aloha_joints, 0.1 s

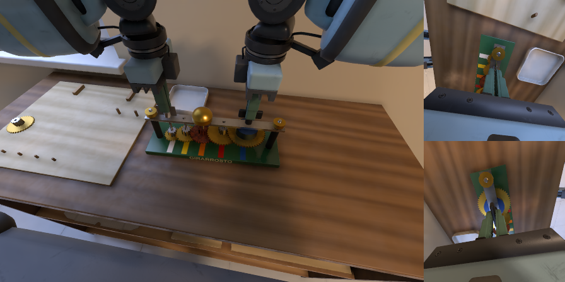R joints 138 16 -89 90 104 -95 -18, 509 -26 937, 0 0 -100, -100 -5 0, 8. L joints 135 38 -86 105 101 -98 -21, 500 166 934, 1 -1 -100, 100 4 1, 4. Torso joints 300. Base. Head 9 52. Camera 220 12 1193, 60 10 -79, 16 -99 0
[2.361, 0.672, -1.502, 1.826, 1.767, -1.707, -0.359, 0.03, 2.401, 0.275, -1.554, 1.566, 1.807, -1.651, -0.314, 0.07, 0.300, 0.000, 0.000, 0.000, 0.163, 0.915]

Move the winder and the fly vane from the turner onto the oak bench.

[2.361, 0.672, -1.502, 1.826, 1.767, -1.708, -0.359, 0.00, 2.401, 0.276, -1.554, 1.567, 1.807, -1.652, -0.315, 0.00, 0.300, 0.000, 0.000, 0.000, 0.161, 0.915]
